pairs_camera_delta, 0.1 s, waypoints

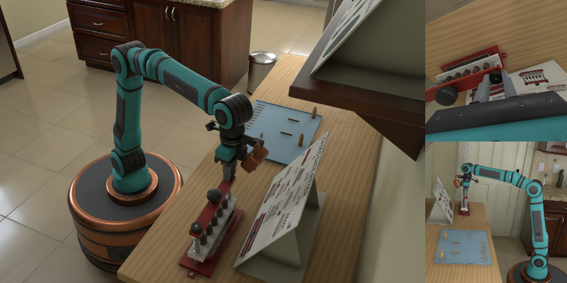R 52 96 1143, -1 79 61, 52 -51 68, 26. Base. Camera 948, 1 -80 -61

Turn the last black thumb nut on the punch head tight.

position x=+1 y=+0 z=+0 rotation rx=-0.5 ry=+26.5 rz=+19.7 grip=-6 | base forward=+0 left=+0 turn_left=+0.0
